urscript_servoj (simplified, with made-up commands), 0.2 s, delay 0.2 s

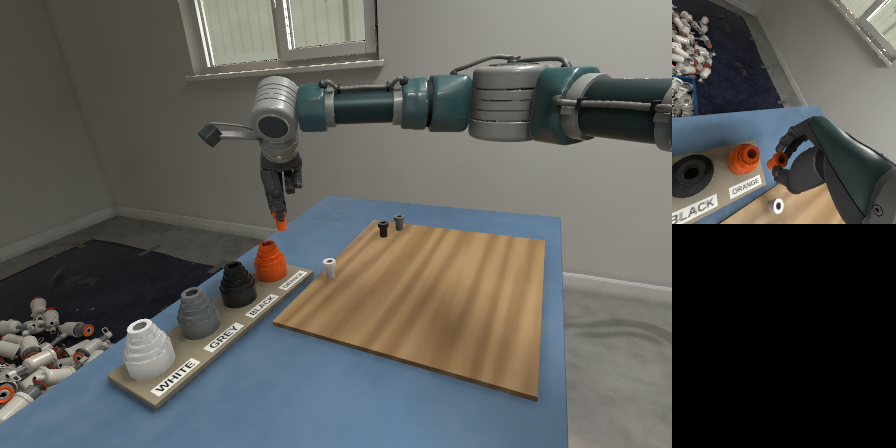R joints 90 56 -87 63 54 -81 73, 649 -504 149, -1 1 -100, 44 -90 -1, 17, tips 15 31 124, 23 64 125, 6 62 125, -10 41 57, -22 41 52. Torso joints 635. Base. Camera 376 124 406, 23 -89 -40, -97 -22 -9
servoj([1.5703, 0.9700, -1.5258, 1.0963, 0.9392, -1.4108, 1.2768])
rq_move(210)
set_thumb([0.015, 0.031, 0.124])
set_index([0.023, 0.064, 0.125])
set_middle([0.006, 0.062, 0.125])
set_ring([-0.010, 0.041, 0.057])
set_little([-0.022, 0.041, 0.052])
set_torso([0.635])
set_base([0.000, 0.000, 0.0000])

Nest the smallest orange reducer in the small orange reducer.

servoj([1.5432, 0.8510, -1.5378, 0.9161, 0.9370, -1.3365, 1.2548])
rq_move(250)
set_thumb([0.016, 0.042, 0.120])
set_index([0.022, 0.058, 0.124])
set_middle([0.006, 0.056, 0.123])
set_ring([-0.010, 0.042, 0.057])
set_little([-0.021, 0.041, 0.052])
set_base([0.000, 0.000, -0.0001])
